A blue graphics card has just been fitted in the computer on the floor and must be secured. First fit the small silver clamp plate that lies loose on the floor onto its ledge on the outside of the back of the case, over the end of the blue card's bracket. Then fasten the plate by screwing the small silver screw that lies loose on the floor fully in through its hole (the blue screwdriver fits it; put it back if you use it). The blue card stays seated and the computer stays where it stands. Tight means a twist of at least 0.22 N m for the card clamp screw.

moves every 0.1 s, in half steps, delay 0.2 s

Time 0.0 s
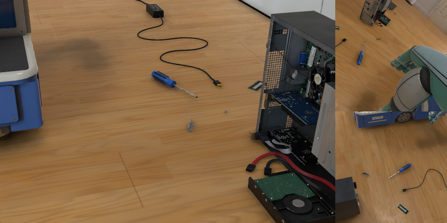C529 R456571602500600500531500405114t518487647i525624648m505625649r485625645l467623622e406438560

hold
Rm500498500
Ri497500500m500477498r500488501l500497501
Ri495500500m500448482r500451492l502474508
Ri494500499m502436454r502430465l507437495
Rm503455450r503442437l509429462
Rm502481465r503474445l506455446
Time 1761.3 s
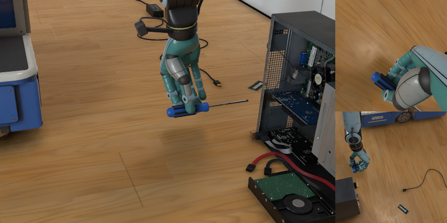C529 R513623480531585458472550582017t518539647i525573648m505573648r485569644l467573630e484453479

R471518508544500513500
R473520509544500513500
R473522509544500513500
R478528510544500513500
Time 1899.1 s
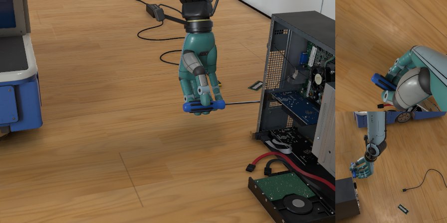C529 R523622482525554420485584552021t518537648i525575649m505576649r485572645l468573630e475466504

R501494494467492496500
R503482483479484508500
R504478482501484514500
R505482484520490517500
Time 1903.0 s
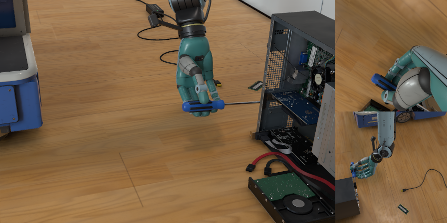C529 R522621481528536411488593533021t518537648i525575649m505576649r485573645l468573630e471473510

hold
hold
hold
hold
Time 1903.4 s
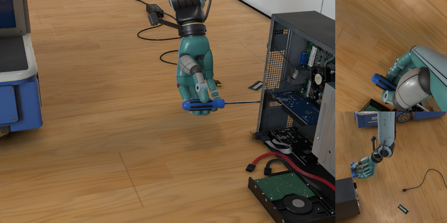C529 R522620481528536411487593533021t518537648i525575649m505576649r485573645l468573630e471472510

R499498502
R501498503
hold
hold
hold
R499500502
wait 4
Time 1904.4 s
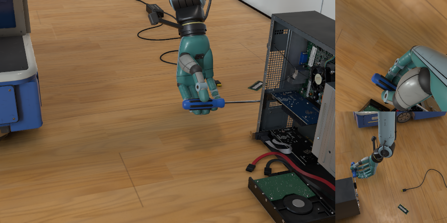C529 R522620482528536411488593533021t518537648i525575649m505576649r485573645l468573630e471472511

Rt502519494r500497499
R503498502
R508498502
hold
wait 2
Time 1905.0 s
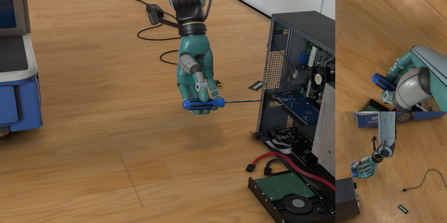C529 R523620482528536411487593533021t519537648i525575649m505576649r485572645l468573630e471473511

R499502494500496496500
R495508490502492492500
R495508490
hold
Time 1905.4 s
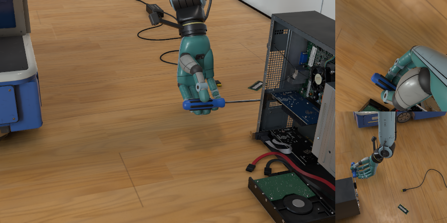C529 R523621481530535411488594533021t519537648i525575649m505576649r485572645l468573630e471473510

R498502496
R501500498501500498500
Rt500520494
hold
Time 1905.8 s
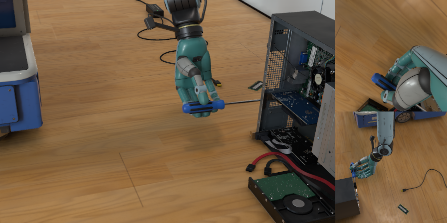C529 R522622481533535412489593534021t519537648i525575649m505576649r485572645l468573630e471472510

hold
R499500502
R498500503
R498500503502500501500
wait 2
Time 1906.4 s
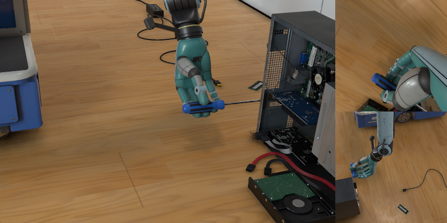C529 R522622481532536412490593534021t518537648i525575649m505576649r485572645l468573630e471472510

R500500500
hold
hold
R500500500
R502502501
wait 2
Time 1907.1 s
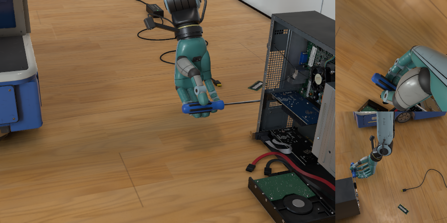C529 R522622481532536413489593535021t518537648i525575649m505576649r485572645l468573630e471472510

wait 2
R500498500
hold
R503498502
R508498502
hold
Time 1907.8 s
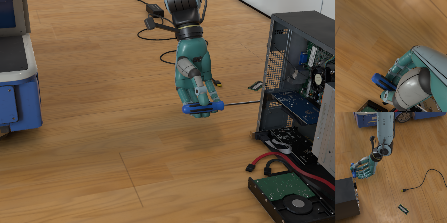C529 R522622481532536413489593535021t518537648i525575649m505576649r485572645l468573630e471472510

hold
hold
hold
R504502498500496496500
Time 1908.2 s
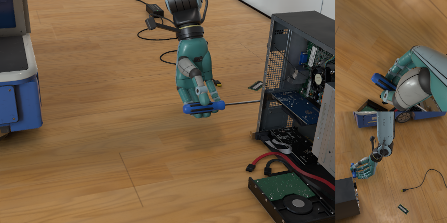C529 R523622481532536413489593535021t518537648i525575649m505576649r485572645l468573630e471473510

R504506493502492492500
R505504491514492497500
R504498493527494502500
R505492496537496509500
R506488499539498512500
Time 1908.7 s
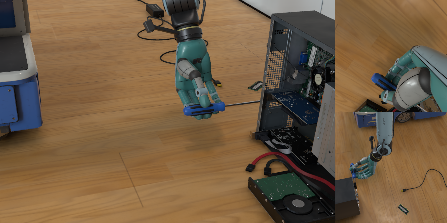C529 R523623480535538415490592537021t519537648i525575649m505576649r485572645l468573630e472471507

R505488508530506512500t499519494
R504488517515514509500
R502492520495514504500
R501498517476510497500
